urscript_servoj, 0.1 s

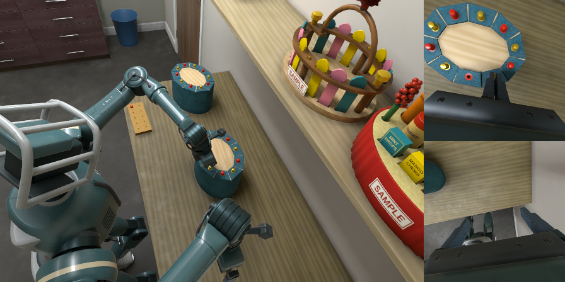R joints -14 140 38 92 -41 100 -150, 385 -288 413, 0 0 -100, 0 -100 0, 110. L joints 113 27 -106 99 -89 76 -109, 514 85 203, 34 0 -94, 0 -100 0, 4. Torso joints 346. Base. Camera 263 -437 1080, 26 56 -79, 94 -33 7
servoj([-0.2406, 2.4363, 0.6575, 1.6012, -0.7127, 1.7449, -2.6267]) # right
rq_move(0) # right
servoj([1.9806, 0.4742, -1.8430, 1.7264, -1.5492, 1.3238, -1.9001]) # left
rq_move(246) # left
set_torso([0.346])
set_base([0.000, 0.000, 0.0000])

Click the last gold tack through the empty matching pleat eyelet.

servoj([-0.2406, 2.4358, 0.6573, 1.6022, -0.7131, 1.7443, -2.6264]) # right
servoj([1.9774, 0.4763, -1.8460, 1.7330, -1.5556, 1.3203, -1.8942]) # left
rq_move(176) # left
